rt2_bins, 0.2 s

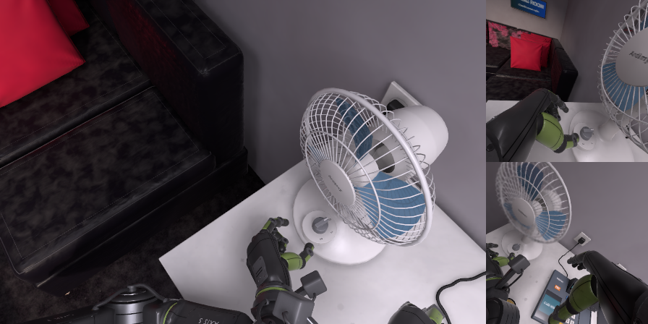R 516 -70 1145, 0 0 -100, 100 0 0, 96, tips 15 -12 123, 21 106 124, 4 106 125, -13 107 122, -28 104 102. L 572 122 971, 79 8 -61, 10 -99 0, 29, tips 15 -16 124, 15 -77 126, 6 -44 74, -10 -40 66, -21 -39 59. Camera 370 1 1667, 27 38 -88, 81 -59 0

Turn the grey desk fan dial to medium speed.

0 128 128 128 128 128 128 0 128 128 128 128 128 128 128 128 128 128 128 128 128 128 128 137 120 124 128 128 128 178 128 128 128 128 128 128 128 128 128 128 128 128 128 128 128
